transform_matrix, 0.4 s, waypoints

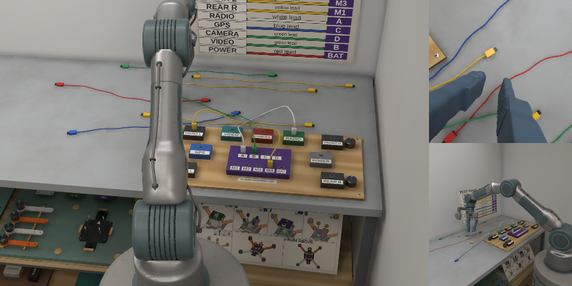R 685 -97 852, -6 33 -94, 96 27 3, 23. Base. Camera -881 94 1964, 74 -17 -65, -24 -97 -3
matrix: -0.267 0.962 -0.061 0.685 0.905 0.272 0.327 -0.097 0.331 0.032 -0.943 0.852; gripper: 0.023
base: 0.000 0.000 0.000

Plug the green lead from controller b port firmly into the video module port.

matrix: 0.102 0.989 0.103 0.690 0.880 -0.138 0.454 -0.103 0.464 0.044 -0.885 0.853; gripper: 0.027
